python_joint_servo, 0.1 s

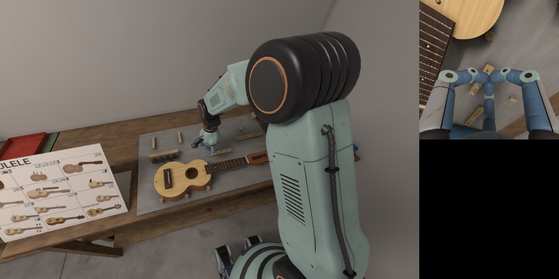R joints -9 25 105 -2 41 10, 462 76 76, 1 0 -100, 100 1 1, 2, tips 0 -9 133, 8 4 133, -8 5 133. Torso joints 263. Base. Camera 48 190 667, 62 -16 -77, -26 -97 0
arm.servo_j([-0.161, 0.430, 1.836, -0.039, 0.719, 0.178])
arm.gripper.move(0.002)
arm.move_thumb(0.000, -0.009, 0.133)
arm.move_index(0.008, 0.004, 0.133)
arm.move_middle(-0.008, 0.005, 0.133)
torso.move(0.263)
base.move(0.000, 0.000, 0.000)

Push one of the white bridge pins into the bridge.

arm.servo_j([-0.268, 0.402, 1.842, -0.054, 0.752, 0.303])
arm.gripper.move(0.001)
arm.move_thumb(0.000, -0.006, 0.130)
arm.move_index(0.004, 0.002, 0.129)
arm.move_middle(-0.003, 0.002, 0.129)
